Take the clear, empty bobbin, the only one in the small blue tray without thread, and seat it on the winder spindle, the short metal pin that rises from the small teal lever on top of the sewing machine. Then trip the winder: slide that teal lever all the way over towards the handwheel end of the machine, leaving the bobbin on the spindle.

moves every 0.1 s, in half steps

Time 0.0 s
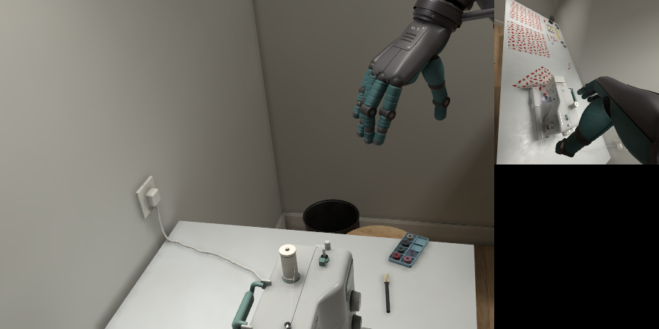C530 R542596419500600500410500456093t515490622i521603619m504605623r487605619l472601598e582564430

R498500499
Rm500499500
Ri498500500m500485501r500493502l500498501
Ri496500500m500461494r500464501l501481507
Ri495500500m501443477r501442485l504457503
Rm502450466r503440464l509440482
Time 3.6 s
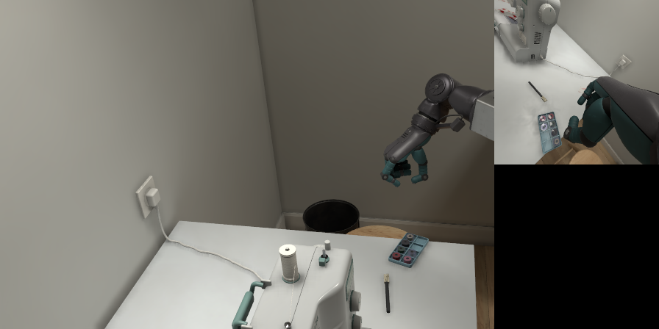C530 R567689515502598483401500487011t517527604i517568605m506537587r492531578l482532570e605640508

R528602507
R527598493
R524588486
R519574488
R511556493
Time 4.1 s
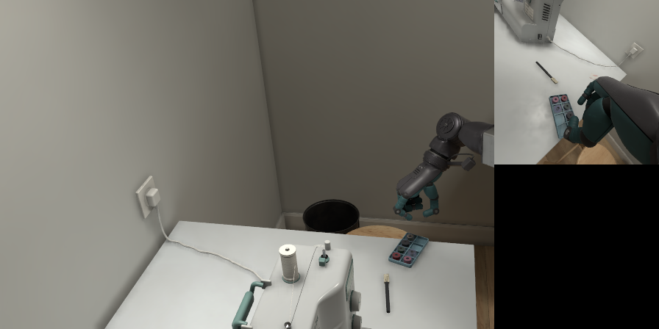C530 R574713514503599483401500487011t517527604i517568605m506537587r492531578l482532570e611660507

R505538496
R501520498
R499508497500500500500
hold
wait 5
R498498496
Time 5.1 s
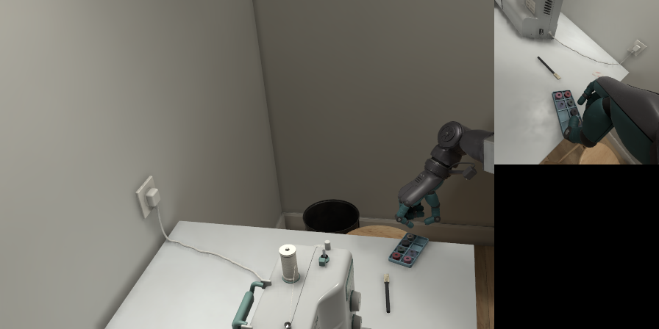C530 R574717513502599483401500487011t517527604i517568605m506537587r492531578l482532570e612665507

hold
hold
R498502499
R492508491
R484516479
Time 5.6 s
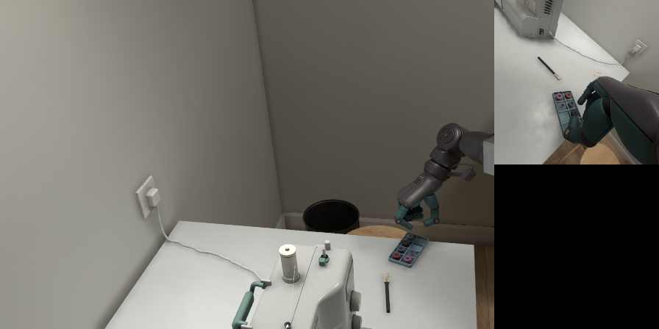C530 R573718512503599483401500487011t517527604i517568605m506537587r492531578l482532570e612666506

R477524471
R474530469500502500500
R478532474
R486532480
R491530488
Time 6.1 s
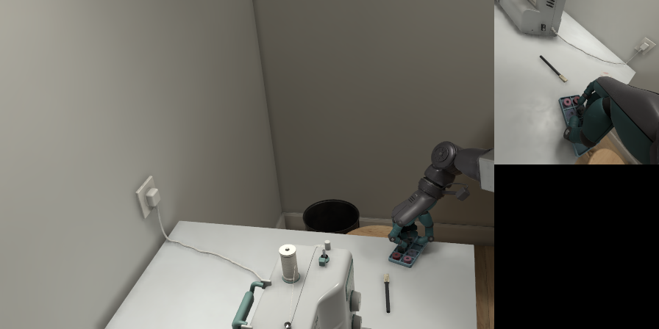C530 R568726506502598483401500488011t517527604i517568605m506537587r492531578l482532570e608672501

R496526495
R498520499
R500514500
R498506499
hold
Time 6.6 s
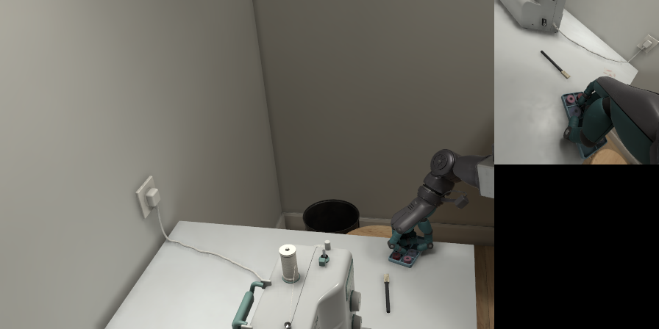C530 R568730506502599483401500488011t517527604i517568605m506537587r492531578l482532570e607676500

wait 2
Rt500504500i500497500
Rt500505500i500496500
Ri500496500
Ri501495500
Rt500502500i501495500
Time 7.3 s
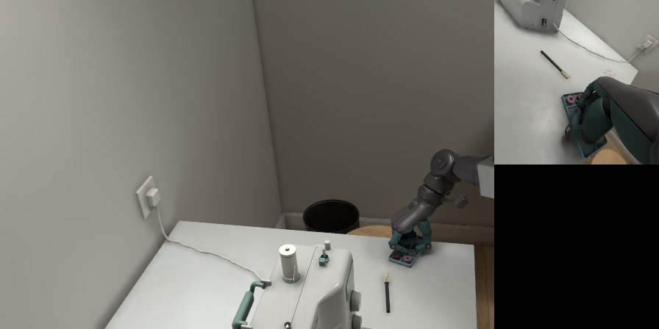C530 R568730506502599483401500488004t517532604i518564605m506537587r492531578l482532570e607676500

Ri501495499
Rt500500499i500498499
Rt500502498i500497498m500499497r500499497l501499498
R499498497m500498496r500499496l501499497
R499494497t501505498i501495498m500498496r500499496l501499496
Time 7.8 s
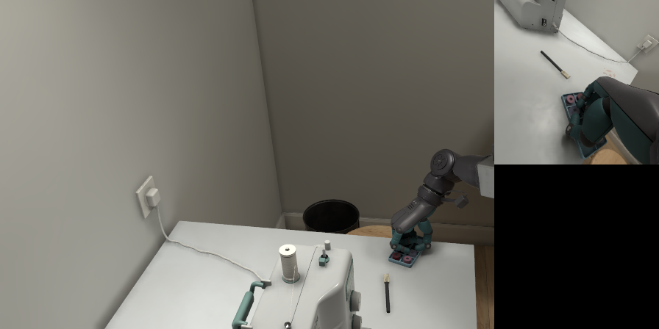C530 R568730506502599483401500488001t517532604i519560604m506536584r492530576l482531568e607676500

R498488499t501506498i501494497m500498496r500499496l501499496
R500482500i501493496m500498496r500499496l501500496
R500476500t500507496i502491495m500499496r500499496l501500497
R499470497t500508496m500499496r500499496l501500497
R499468497t500505497i501493497m500499496r500499496l501500496
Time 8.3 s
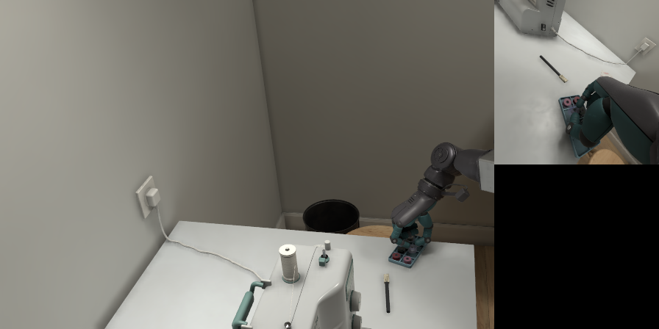C530 R568726506502599483401500488000t518533605i519561604m507533579r492529571l483531563e607671500

R498470499t500504497i501494497m500499496r500499496
R498478499m500499496r500500496l501500497
Rm500500497
Rm500500497
Rr499501498
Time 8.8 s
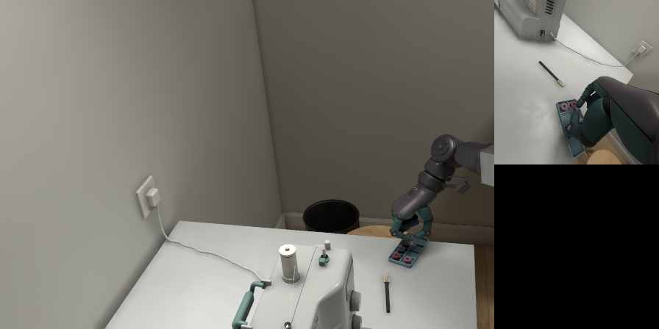C530 R568720506502599483401500488000t517533605i519561605m507532572r492529566l483531558e607668500

hold
R498492496
R494480494
R487464490
R483448486
R476430482
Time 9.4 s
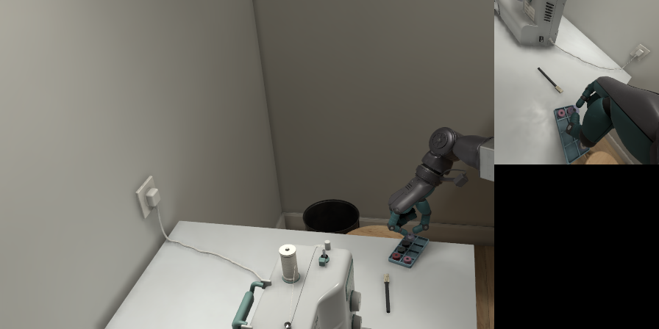C530 R566715504502599483401500488000t517533605i519561605m507532572r492529566l483531558e606662498

R472416477i501493496r500500498
R468406475t500505497i501492496m500500499r500500497
R467402474t501507496i502491495
R466402471499502502500i502490494m500500499
R465402468499506502500t501509495i502489494m500500499l500501500
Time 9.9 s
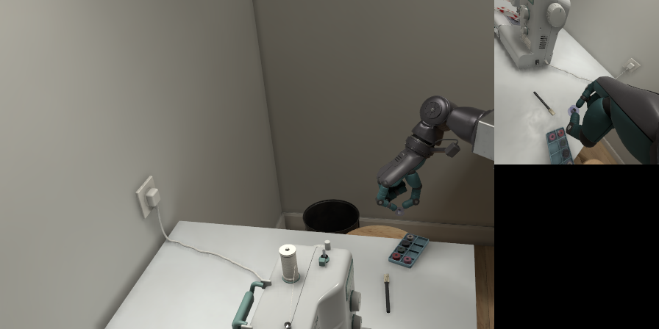C530 R558689498502599483401500489000t518533605i519561605m507532571r492529565l483531557e600643493

R463404465500512500500t501510494i502488493
R462406462500518500500
R459406458501524503500l501500500
R459410456501528503500
R456416447501530503500
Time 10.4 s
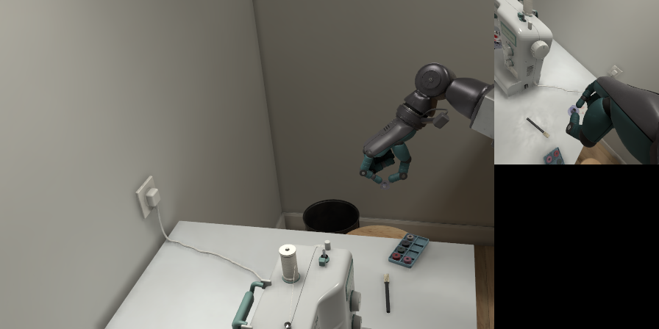C530 R548664488498599484400499506000t518533605i518560605m507532570r492529564l483531556e594623481

R455420442502532501500
R452428435502534501500
R448434429501536503500
R448448422501536503500
R448462417501534503500
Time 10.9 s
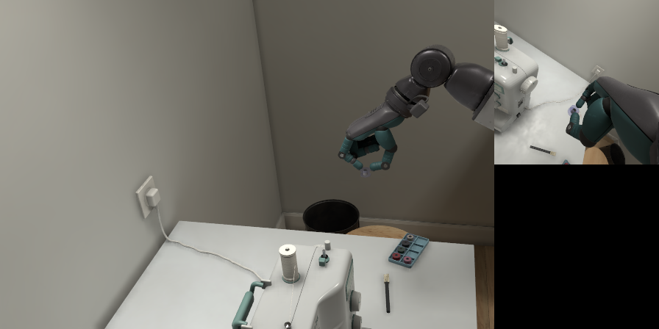C530 R535646471492599487407498536000t518533605i518560605m507532570r492529564l483531556e586608459

R446476409501534503500
R446492405501534503500
R449500404502534501500
R449504404502532501500
R453506409501528503500
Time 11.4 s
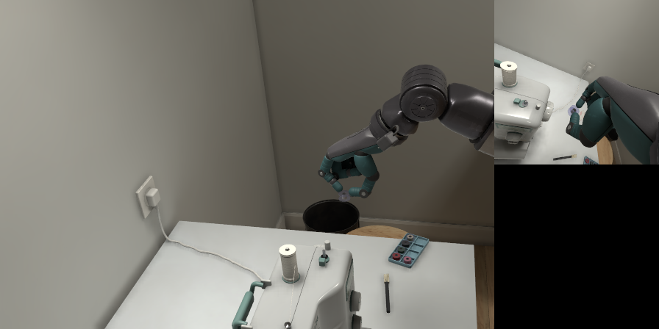C530 R523643449488599491421496561000t518533605i518560605m507532570r492529564l483531556e574606431

R455510417499526502500
R462510430499522502500
R468514443500516500500
R477518459500508500500
R484520475
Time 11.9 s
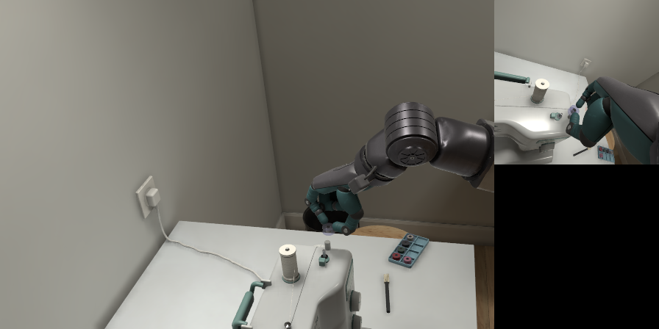C530 R513646429485599495434494575000t518533605i518560605m507532570r492529564l483531556e564609414

R493514489
R498508496500500500500t500507496i502491495
Rt499504497i501494496
Rl501500501
Rt500504497m500500501l501500502
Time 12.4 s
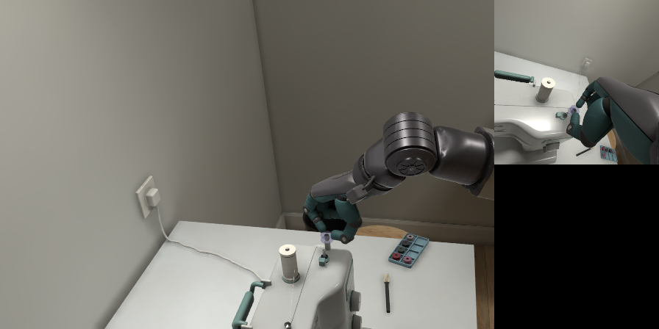C530 R512648428485599495434494575000t517533605i518561605m507532570r492529564l483531556e564610412

hold
hold
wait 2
R497502501
hold
hold
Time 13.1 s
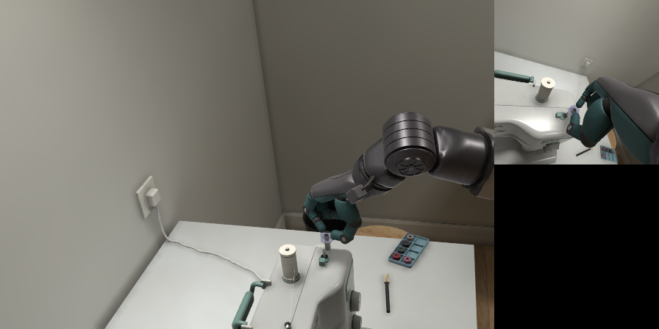C530 R512648428485599495434494575000t517533605i518561605m507532571r492529564l483531557e564611413

hold
R493508500498500499500
R490514501497500498500
R490516501495500497500
R493514500
R495512501497500498500
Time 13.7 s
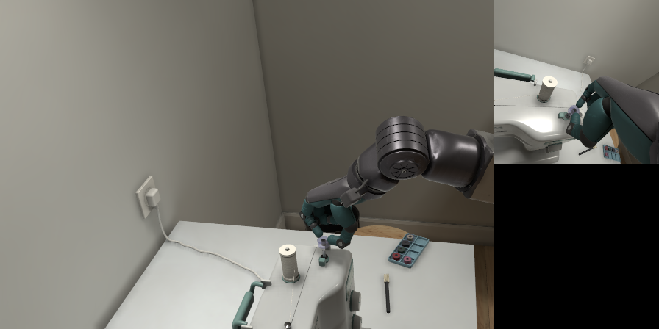C530 R511651428487599492434497575000t517533605i518561605m507532571r492529564l483531557e562612414

R497510501
hold
hold
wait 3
R498502499
R498504499
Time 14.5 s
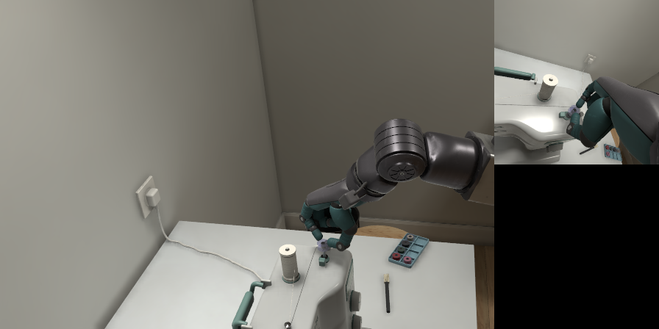C530 R510652428487599491434498575000t517533605i518561605m507532571r492529564l483531557e562613414

R497506501
R497506501
R498506499
R498508499
R498512499
